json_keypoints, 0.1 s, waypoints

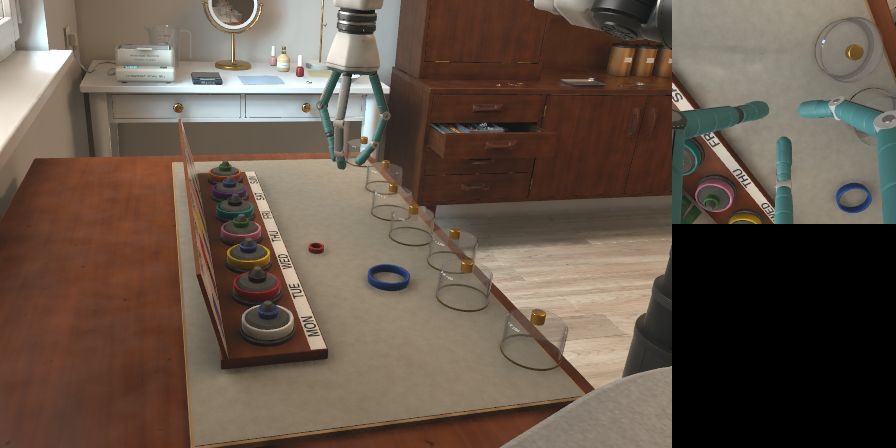R 445 -408 116, 1 -1 -100, -20 98 -1, 32, tips 0 -23 199, 19 11 199, -19 11 199. Base. Camera 1024 429 438, -52 -76 -40, -84 54 6
{"arm": {"points": [443.7, -406.7, 236.0, 449.7, -433.1, 116.3, 439.5, -382.4, 115.7], "thumb": [0.0, -22.5, 199.4], "index": [18.9, 11.0, 199.4], "middle": [-19.5, 11.2, 198.9]}, "base": [0.0, 0.0, 0.000]}

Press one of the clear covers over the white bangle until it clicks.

{"arm": {"points": [401.2, -329.3, 240.8, 407.0, -355.0, 120.8, 396.7, -303.6, 120.8], "thumb": [0.0, -22.9, 199.4], "index": [19.0, 11.3, 199.5], "middle": [-19.9, 11.5, 199.0]}, "base": [0.0, 0.4, 0.000]}
